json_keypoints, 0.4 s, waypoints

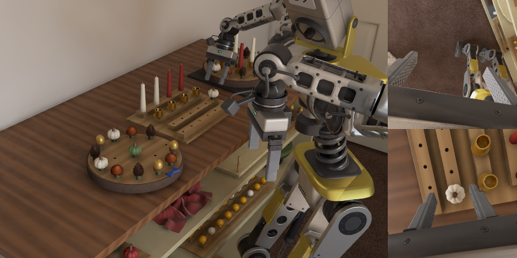R 177 -601 114, 31 30 -90, 70 -71 0, 55. L 296 341 356, 0 0 -100, 0 -100 0, 110. Base. Camera 608 1184 914, -17 -86 -49, -98 18 3
{"right": {"points": [140.3, -637.2, 222.8, 150.7, -574.8, 114.3, 203.3, -627.7, 114.5]}, "left": {"points": [295.6, 341.0, 475.8, 295.6, 276.0, 355.8, 295.6, 406.0, 355.8]}, "base": [0.0, 0.0, 0.000]}

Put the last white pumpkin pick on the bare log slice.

{"right": {"points": [143.8, -636.7, 163.7, 152.8, -574.5, 54.8, 205.3, -627.4, 54.5]}, "left": {"points": [295.6, 341.1, 475.7, 295.6, 276.1, 355.7, 295.6, 406.1, 355.8]}}
